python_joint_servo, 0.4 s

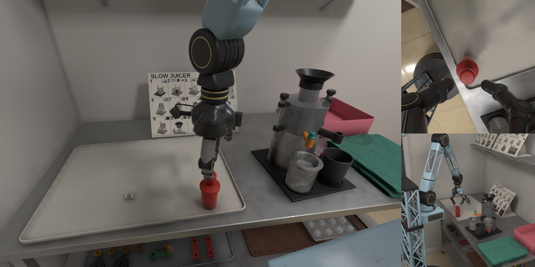R joints -22 20 2 134 -2 26 56, 476 187 163, 0 0 -100, 87 -50 0, 47, tips 0 -37 176, 30 124 158, 0 34 178, -30 122 160. Torso joints 581. Camera 83 333 500, 83 -24 -51, -28 -96 1
arm.servo_j([-0.392, 0.353, 0.035, 2.331, -0.034, 0.460, 0.976])
arm.gripper.move(0.047)
arm.move_thumb(0.000, -0.037, 0.176)
arm.move_index(0.030, 0.124, 0.158)
arm.move_middle(0.000, 0.034, 0.178)
arm.move_ring(-0.030, 0.122, 0.160)
torso.move(0.581)

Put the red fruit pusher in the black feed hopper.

arm.servo_j([-0.389, 0.356, 0.036, 2.335, -0.032, 0.449, 0.973])
arm.gripper.move(0.048)
arm.move_index(0.030, 0.125, 0.156)
arm.move_ring(-0.030, 0.126, 0.156)
